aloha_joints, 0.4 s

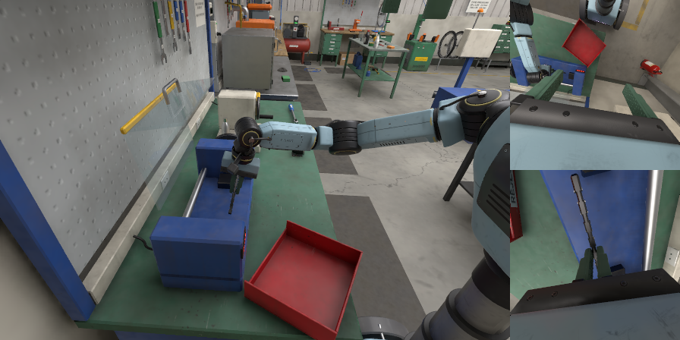R joints 57 29 -41 62 -134 90 -73, 609 -312 152, 20 -1 -98, 98 -1 20, 9. L joints 150 -6 -113 44 -27 115 -128, 356 -19 671, 0 0 -100, 0 100 0, 110. Torso joints 380. Camera 519 354 673, 3 -83 -55, -100 -6 2
[2.625, -0.106, -1.973, 0.774, -0.480, 2.008, -2.231, 1.00, 1.002, 0.499, -0.723, 1.082, -2.335, 1.571, -1.272, 0.08, 0.380]

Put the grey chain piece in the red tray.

[2.625, -0.105, -1.973, 0.775, -0.480, 2.007, -2.231, 1.00, 0.978, 0.563, -0.703, 1.246, -2.302, 1.664, -1.208, 0.00, 0.380]
